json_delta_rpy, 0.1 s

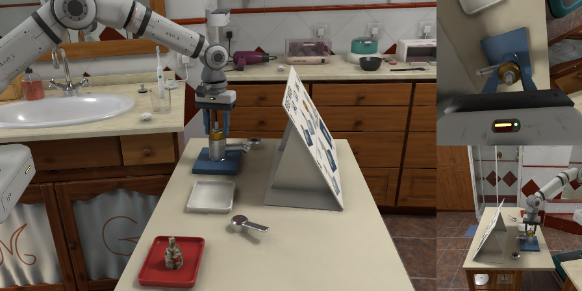R 720 136 110, 0 0 -100, -89 46 0, 46. Camera 589 -966 533, 11 91 -39, 99 -14 -4

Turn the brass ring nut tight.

{"arm": {"position": {"x": 0.7, "y": -0.4, "z": -0.1}, "rotation": {"roll": 0.0, "pitch": 0.0, "yaw": -12.3}, "grip": 0.35}}
